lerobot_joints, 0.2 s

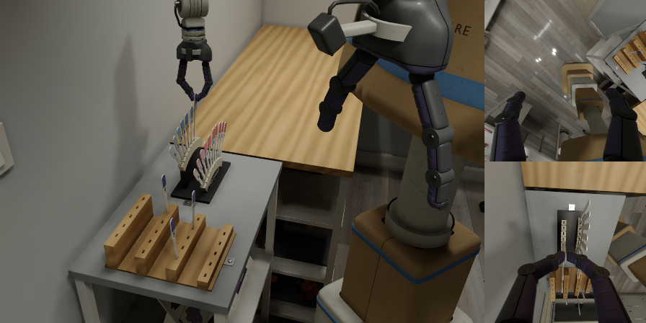R joints 92 98 -116 88 -63 7 -54, 199 -611 230, 5 10 -99, -71 71 3, 0, tips 0 -6 145, 0 6 146. L joints 134 18 -108 96 -83 41 -106, 369 177 536, 0 0 -100, 0 -100 0, 126, tips 0 75 146, 0 -74 147. Torso joints 723. Base. Camera 672 441 770, -43 -72 -54, -87 50 2
{"right_j1.pos": 92.0, "right_j2.pos": 97.6, "right_j3.pos": -116.4, "right_j4.pos": 87.9, "right_j5.pos": -63.2, "right_j6.pos": 6.8, "right_j7.pos": -54.2, "right_grip.pos": 0, "right_thumb_x.pos": 0.0, "right_thumb_y.pos": -6.5, "right_thumb_z.pos": 145.0, "right_index_x.pos": 0.0, "right_index_y.pos": 6.4, "right_index_z.pos": 145.7, "left_j1.pos": 134.4, "left_j2.pos": 18.1, "left_j3.pos": -108.2, "left_j4.pos": 96.1, "left_j5.pos": -83.3, "left_j6.pos": 41.2, "left_j7.pos": -106.5, "left_grip.pos": 100, "left_thumb_x.pos": 0.0, "left_thumb_y.pos": 74.6, "left_thumb_z.pos": 146.0, "left_index_x.pos": 0.0, "left_index_y.pos": -74.0, "left_index_z.pos": 146.6, "t1.pos": 723.2, "forward.pos": 0.0, "left.pos": 0.0, "turn_left.pos": 0.0}

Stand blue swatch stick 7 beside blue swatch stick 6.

{"right_j1.pos": 91.5, "right_j2.pos": 96.9, "right_j3.pos": -117.1, "right_j4.pos": 87.1, "right_j5.pos": -62.2, "right_j6.pos": 7.4, "right_j7.pos": -54.5, "right_grip.pos": 0, "right_thumb_x.pos": 0.0, "right_thumb_y.pos": 7.7, "right_thumb_z.pos": 137.8, "right_index_x.pos": 0.0, "right_index_y.pos": -14.8, "right_index_z.pos": 133.6, "left_j1.pos": 134.5, "left_j2.pos": 18.2, "left_j3.pos": -108.2, "left_j4.pos": 96.3, "left_j5.pos": -83.3, "left_j6.pos": 41.2, "left_j7.pos": -106.4, "left_grip.pos": 100, "left_thumb_x.pos": 0.0, "left_thumb_y.pos": 74.6, "left_thumb_z.pos": 146.0, "left_index_x.pos": 0.0, "left_index_y.pos": -74.0, "left_index_z.pos": 146.6, "t1.pos": 723.2, "forward.pos": 0.0, "left.pos": -0.1, "turn_left.pos": 0.0}
